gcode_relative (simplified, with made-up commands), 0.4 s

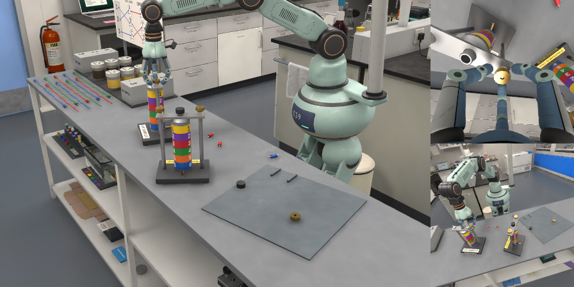R 637 -167 255, 1 0 -100, 24 97 0, 37, tips 0 -27 146, 23 14 147, -23 13 146. Base. Camera 1161 1389 783, -40 -81 -44, -89 45 -2

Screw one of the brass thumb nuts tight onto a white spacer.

G91 G1 X0.0 Y0.2 Z-0.2 A0.1 B0.5 C48.3 S31.3
M100 (thumb) 0.0 4.4 0.0
M100 (index) -4.9 -2.9 0.0
M100 (middle) 4.1 -2.0 0.0
